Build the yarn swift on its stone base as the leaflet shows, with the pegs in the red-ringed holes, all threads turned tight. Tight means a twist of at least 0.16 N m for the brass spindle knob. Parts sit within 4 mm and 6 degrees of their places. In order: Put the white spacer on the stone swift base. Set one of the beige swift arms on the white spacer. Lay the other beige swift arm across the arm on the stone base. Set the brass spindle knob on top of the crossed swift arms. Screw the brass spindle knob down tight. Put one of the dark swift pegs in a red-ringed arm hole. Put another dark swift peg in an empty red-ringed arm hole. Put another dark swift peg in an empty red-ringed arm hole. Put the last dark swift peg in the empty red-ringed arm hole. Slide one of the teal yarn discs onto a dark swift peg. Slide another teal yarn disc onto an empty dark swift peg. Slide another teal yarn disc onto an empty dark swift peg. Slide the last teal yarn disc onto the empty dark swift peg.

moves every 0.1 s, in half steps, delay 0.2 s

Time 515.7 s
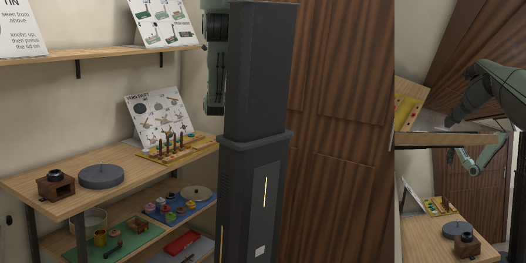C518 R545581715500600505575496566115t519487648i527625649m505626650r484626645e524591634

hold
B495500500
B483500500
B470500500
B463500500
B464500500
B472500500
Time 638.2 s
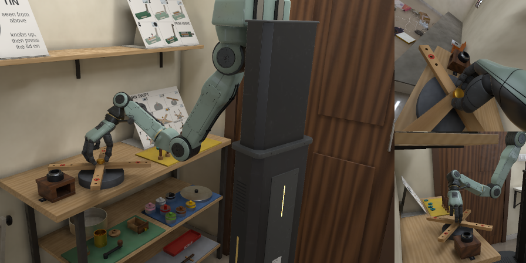C518 R403646605499600501422500437035t520528649i530583650m508583649r487548578e493622585

Ri500496501m500496501
R502500500500506500500i500496501m500496501
R500498500500528500500i500495500m500495500
R498500500500550500500t500501500i500493500m500494500
R498500500500570500500i500493500m500494500
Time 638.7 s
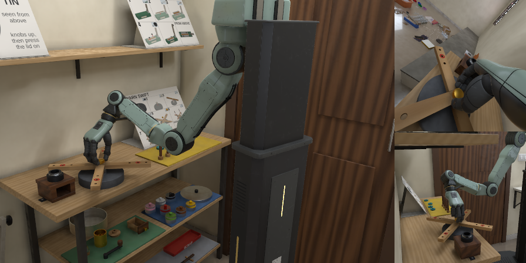C518 R403646605500600500435500424030t519527649i531576651m508576650r487548580e487618589

R500500500500582500500i500493500m500495500
R500500500500584500500t501506499i499497498m500497498
R498502502500582500500t502516497i498494497m499493496r500501497
R498502504500578500500t503525494i498491496m499488494r500500496
R500500502502576502500t503528492i498489496m499487494
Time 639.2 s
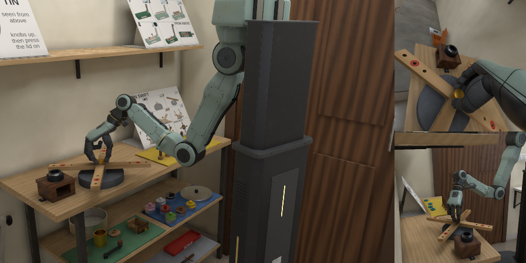C518 R402646606501600500401500484024t519528649i531569650m508573651r487548580e498626580

R500500502502574502500i498488496m499486494r500500497
R498500502502574500500r500500497
R498500502502574498500t502526493r500500497
R500500502502576500500m500485494r500501497
R500500502502576500500r500501497
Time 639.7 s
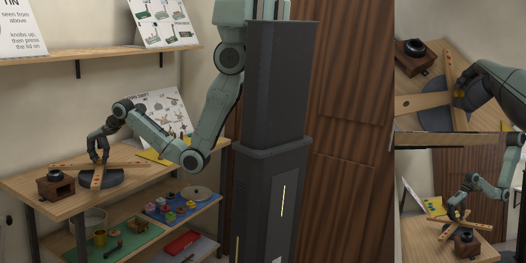C518 R402646606500600499412500548021t520530648i531569650m507573650r487549574e503629571

R500500502500578498500
R502500504500582498500m499484493r500501497
R502500504500578498500
R504500502500568498500t508527492i498490496r500501498
R506500502502548498500t510527493i498492497m498483492r500501498
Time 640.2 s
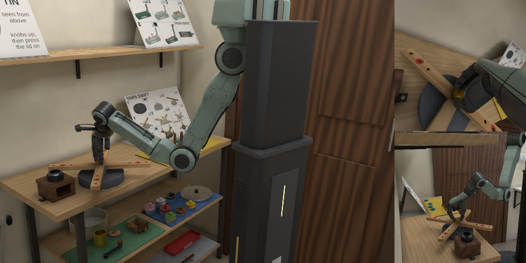C518 R402646607499600500475500597021t514530648i531567650m509574651r487550569e493626567

R506498500500522498500
hold
Rt511526493m499481491
hold
Rt506515497i498495498m500489496
R504500500500498500500t500501500i500499500m500499500
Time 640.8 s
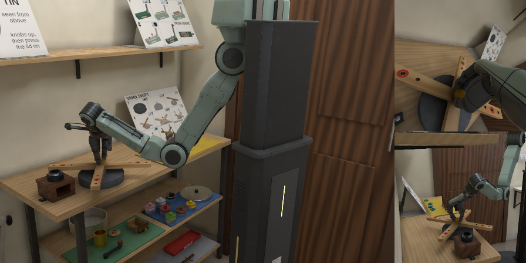C518 R402646607499600500503500600021t514531648i531566649m508575651r487551567e485622566

Rt499500500i500501500m499500500
R504500500498496498500t500500499m499501500
R502500500498488498500t500500499i500500499
R500500498500476500500i500500499m500501500
R500500498500460500500t500496500i500504500m500504500
R502500498500440500500t503494501i499512500m500508499r500498505
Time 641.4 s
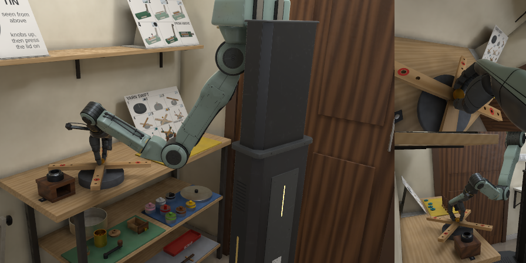C518 R402646607500600500499500600025t514528648i532569650m507576652r487551567e486622566

R500500498500428500500t504493501i500517500m501508499r500497508
R500500498500424500500t504498500i499513500m501505499r500497508
R500500498500430502500t503508500i499497500m501493499r500499508
R500500498498442502500i499496500m500494499
R500498498498460502500t501507500i500496500m500494499
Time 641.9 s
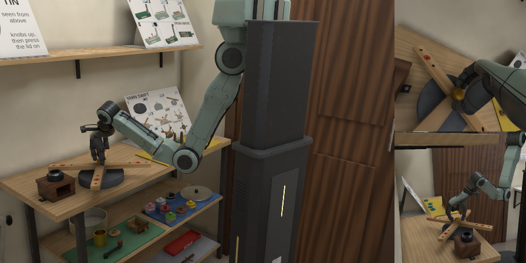C518 R402646607501600500446500584044t518522649i531585650m508585651r487548574e497627568

Rt500501500i500497500m500495500
R498500500500500502500i500496500
R498500500500504500500i500496500m500495500
R500500500500510500500i500496500m500500499
R500500502500524500500i500496501m500501500
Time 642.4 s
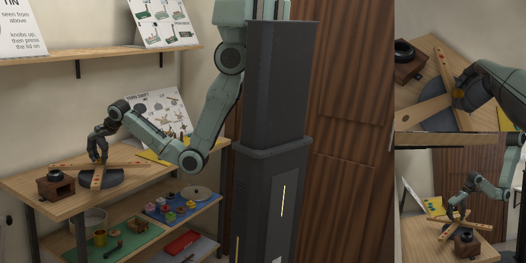C518 R402646607500600500424500565030t519528649i531578650m508576650r487548580e502629569

R500500502500540500500t500501500i500496500
R500500500500556500500i500495500
R500500502500566500500i500494500
R500500502500568500500t501503500i500499500m500499500
R502500502500566498500t501513498i499497498m500494498r500501499
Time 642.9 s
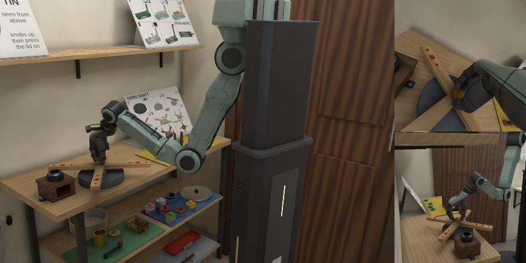C518 R402646607500600500447500585027t519528649i531572650m508576650r487548580e498627568

R502500502500560498500t502523494i498493496m499490496r500500497
R502498502502544498500t503529491i498487495m499486494r500500496
R502498502502522498500t505526492i498489496m499487494
Rm499486494r500500497
Rt508527491m499485493r500500497
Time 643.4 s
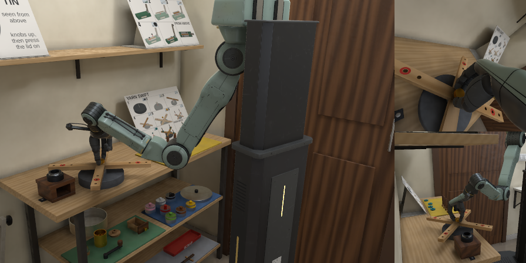C518 R402647607499600500501500600022t516532648i531569649m508576650r487548577e486622566

Rr500500497
Rt504515497i499495498m499492497r500500499
R504498502498496500500t500501500i500499500m500499500r500500502
Rt500499500i500501500m500501500
R504498500500496500500
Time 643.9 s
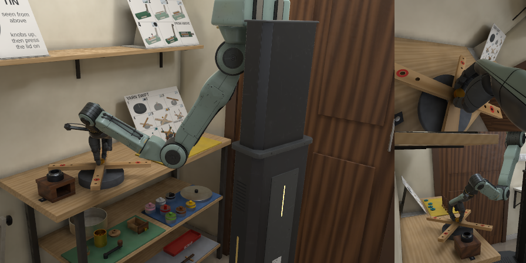C518 R402647607500600501504499600022t516531648i531568649m508576650r487548573e485622566

R502500500500488500500t500501500i500501500m500501500
R500500500500474500500t499500500i500501500m500502500
R500498500500456500500t499497500i500504500m500505500
R500500498500434500500t501494500i500513500m500508500r500500502
R500500498500422500500t503494500r500500503
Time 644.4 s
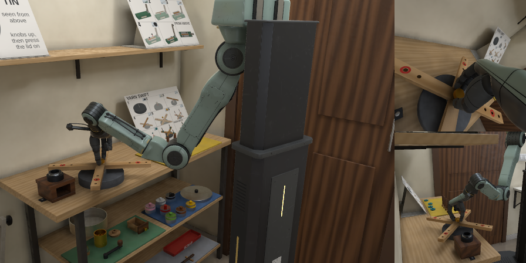C518 R402646607500600500493500600027t516528649i531571649m508578650r487548575e487623566

R500500498500418500500t503498500i500509501r500500504
R500500498500420502500t502502500
R500500496500426502500t501507500i499498500m500496499r500500502
R500498498500438502500t501507500i499494500m500494500
R500498500500454502500t501506500i500494500
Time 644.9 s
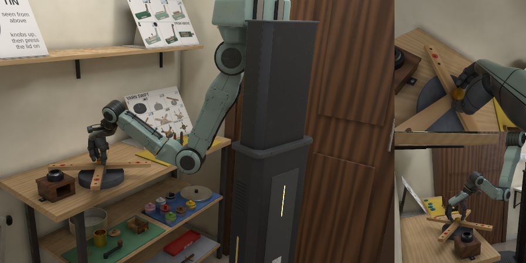C518 R402647607501600500431501572042t518524649i531585650m508586650r487548579e500628569

R500498500t501500500i500495500m500495500
R500498500498496502500i500494500m500494500
R500500500498504502500t499500500i500494500m500494500
R500500502500506500500i500494500m500494500
R500498500500506500500i500494500m500499500
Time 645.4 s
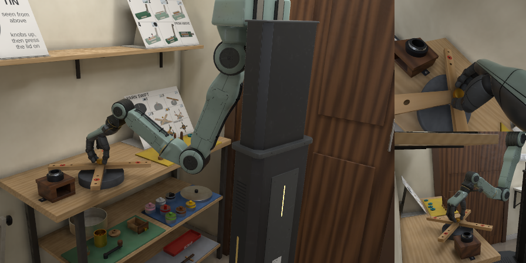C518 R402646606500600500411500546030t520528649i531576650m508577650r487548580e503629571

R500500500500510500500i500494500
R500500502500522500500
R502500502500538500500t501513497i499495498m499493497r500500499
R502500502500556500500t502527493i498490495m499487494r500500497
R502500502502570500500t504537488i496484493m499481492r500500496
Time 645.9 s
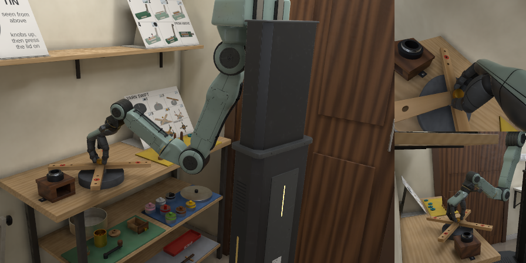C518 R402646607500600500417500556026t519527649i531569651m508575651r487548580e502629570

R500500504502576498500t506536488i496484493m499480491r500500496
R502498506500580498500t510535488i497486494r500500496
R506498506500574498500t514535488r500500497
R510498506500558498500i498490495m497477489r500501497
R512498505500542498500i498493497m497476489r500501497
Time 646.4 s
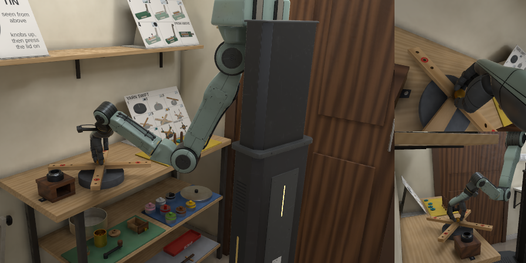C518 R401647606499600500468500595019t513532648i530564648m510576651r487548575e493626567

R516498503500528498500t498527489i498492497m497477490r500501497
R516498497500516498500
R514500495t496523491i498490497r500501497
R512500495498502498500t497524490i498490496m500478490
hold
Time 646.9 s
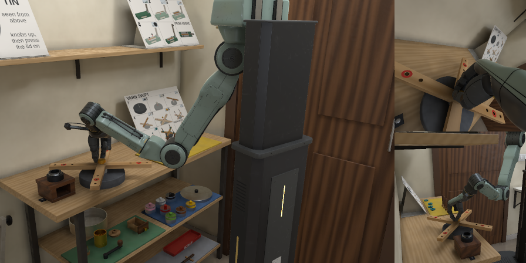C518 R401646608499600501503499600002t527545645i529559647m507574651r487550570e485622566

Rt497524491i498488495m499480492r500502499
R506500496t496521493i498492497r500501501
R500502498t494511497i499500499m497487494r500499506
R498502500t493497501i501511501m499498497r500497509
R500502498t493490502i502517503m500505499r500500508
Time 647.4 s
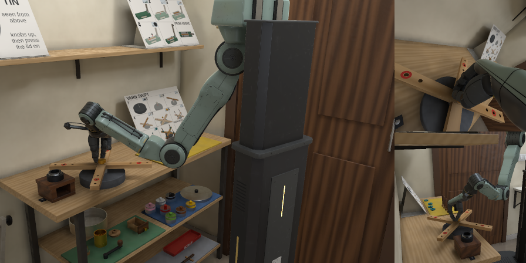C518 R401646608499600501504499600001t527545647i530559648m509573652r487552568e484621566

Rt492484502i501512502m500509499r500499506
Rt492480501i500515501m500513499r500499504
Rt493480500i500513500
Rt499491500
Rt502500500
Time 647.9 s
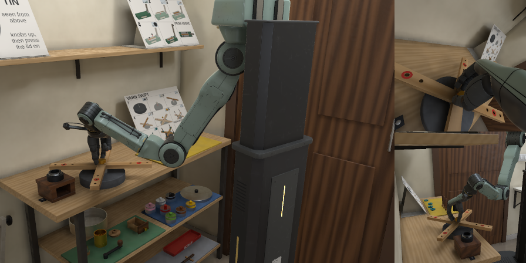C518 R401646608500600501504499600029t519530649i531576650m508582650r487549579e483621567

Rt503505500m500500501
hold
hold
R508500498500496500500i500499500
R514500497500490500500t500501500m500499500
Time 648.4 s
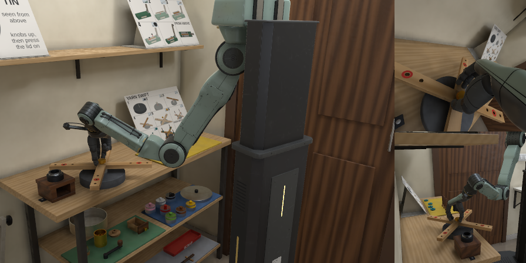C518 R401646608500600500504500600043t519525649i531587650m508587650r487548580e483621567

R516500497500480500500
R516500497500466500500t500501500
R510502498500450500500
R502502500500436500500
R498500502500430500500
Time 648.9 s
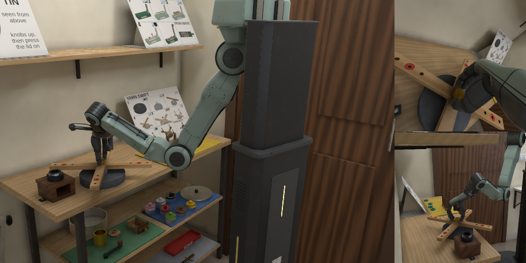C518 R404646607500600500487500599041t520526649i531586650m508586650r487548580e490624566

R498500500500432500500t500502500i500497500m500498500
R500500500500440502500t500505500i500494500m500494500
R500500500498454502500i500494500
R500500500498476502500t500505500i500494500m500494500
R500500502500496500500t500499500i500494500m500494500
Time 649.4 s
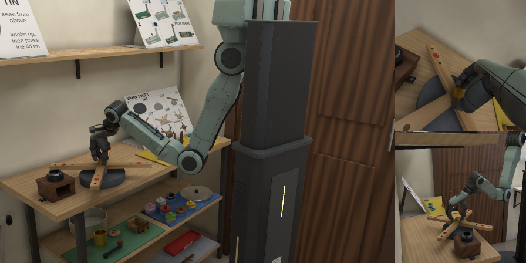C518 R404647607500600501432500573036t520528649i531583650m508584650r487548580e502629568

R500500500500504500500i500494500m500494500
R498500500500506500500i500494500m500494500
R500500500500506500500i500494500m500497500
R502500500500510500500i500493499m500500499
R502500500500520500500t500508498i499496498m500496498
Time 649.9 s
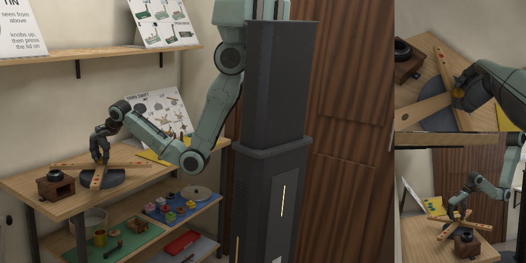C518 R404647607500600500426500567027t520528649i531574650m508575650r487548580e503629569

R502500500500534500500t501518496i498492497m500491496r500500497
R502500500500550500500t502527493i497488495m499487495r500500496
R502500500500560500500t503520495i498490496m499489496
R502500502500566498500t506521495i498489496m499488495r500500496
R504500502500566498500t509523494i497489496m499486494
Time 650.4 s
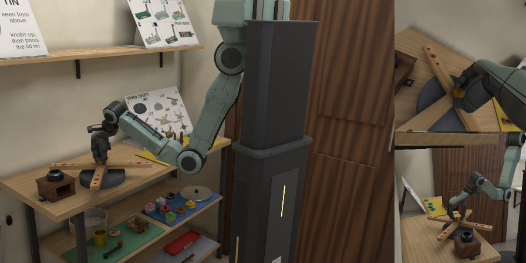C518 R404647607499600500447500585023t517531648i531571650m509574650r487548577e499628568

R504498500500558500500t512526493i497488496m499484493r500500497
R506498500500548498500r500501497
R508498502500528498500t513525493i497491496r500501497
Ri497492497m499481492r500501497
hold
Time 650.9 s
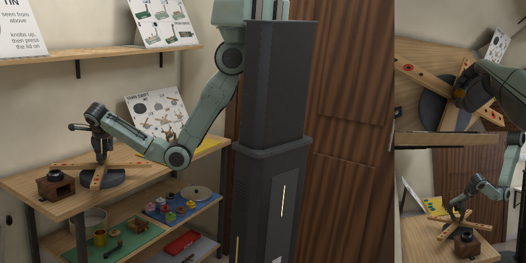C518 R403647607499600500495500600021t512532648i532568649m508576651r487548573e487623566

Rt510525492m498481491r500501498
Rt508519495i498494498m498485494
Rt502506499i499498499m499495498r500500501
Rt500499500i500501500m501500500
Rm501500500
R508498500t500499500m500501500
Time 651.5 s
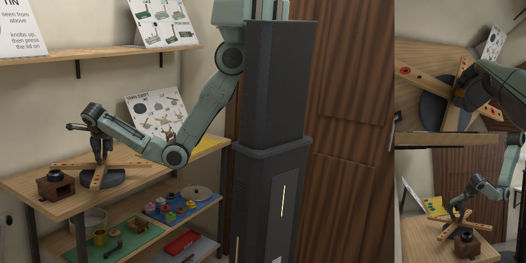C518 R403647607499600500503500600021t517532648i531568649m509577651r487550569e486622566

Ri499499499
Rt499498500i499501499m500503500
Rt500495499i500508499m500507499r500499503
Rt501492500i499515500m499508499r500499506
Rt502496500i500516500r500499507
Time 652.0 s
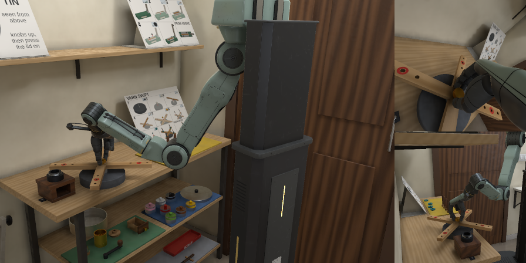C518 R404647608500600500504500600027t517529649i532572649m509579651r487550570e486622566

Rt502500501i499507501r500499506
Rt501503500
Ri499498500m500499499r500500502
Rt500502500
Ri500499500
